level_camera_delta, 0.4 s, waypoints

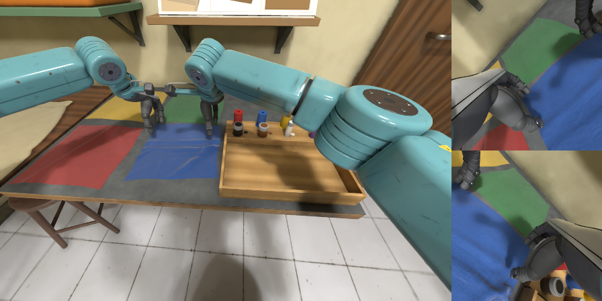R -48 311 412, -1 99 -13, 5 13 99, 57, tips 15 11 125, 21 83 126, 4 83 126. L -234 311 423, -1 99 -15, -5 -15 -99, 58, tips 15 -10 124, 21 -83 126, 4 -83 125. Base. Head 4 46. Camera 353, 0 72 69, 100 0 0

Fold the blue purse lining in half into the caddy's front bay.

R497501440515495500501t500500500i500500500m500500500 L497499435516496499501t500500500i500500500m500500500 B500500500 E500500
